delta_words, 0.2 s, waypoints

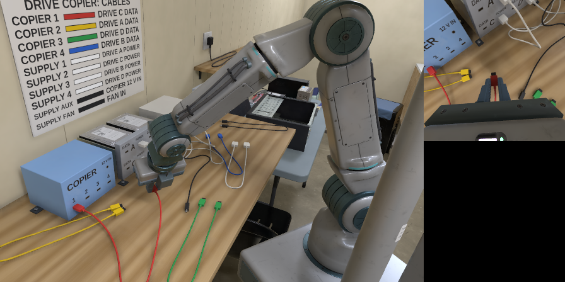R -121 476 635, -24 88 41, 86 -1 51, 15. Base. Camera 548, 3 47 88, 100 -6 0

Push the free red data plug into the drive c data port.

R left 16 away 41 ccw 9 close 15 B500500500
